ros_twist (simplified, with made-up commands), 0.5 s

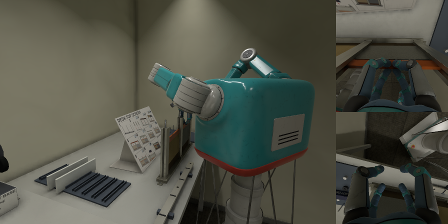R 382 -197 148, 0 0 -100, -16 99 0, 49, tips 0 -31 123, 32 0 123, 0 31 123, -31 0 123. L 477 -24 194, -3 0 -100, 99 -11 -3, 9, tips 0 11 121, 12 0 121, 0 -11 121, -11 0 121. Base. Camera -404 637 477, 84 -51 -19, -51 -86 3

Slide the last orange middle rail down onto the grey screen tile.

right_twist: {linear: {x: 0.000, y: 0.000, z: 0.000}, angular: {x: 0.00, y: 0.00, z: 0.00}}
right_gripper: {position: 0.049}
right_thumb: {thumb_x: 0.000, thumb_y: 0.000, thumb_z: 0.000}
right_index: {index_x: 0.000, index_y: 0.000, index_z: 0.000}
right_middle: {middle_x: 0.000, middle_y: 0.000, middle_z: 0.000}
right_ring: {ring_x: 0.000, ring_y: 0.000, ring_z: 0.000}
left_twist: {linear: {x: 0.000, y: 0.000, z: -0.004}, angular: {x: 0.00, y: 0.00, z: 0.00}}
left_gripper: {position: 0.000}
left_thumb: {thumb_x: 0.000, thumb_y: 0.000, thumb_z: 0.000}
left_index: {index_x: 0.000, index_y: 0.000, index_z: 0.000}
left_middle: {middle_x: 0.000, middle_y: 0.000, middle_z: 0.000}
left_ring: {ring_x: 0.000, ring_y: 0.000, ring_z: 0.002}
cmd_vel: {linear: {x: 0.000, y: 0.000}, angular: {z: 0.000}}
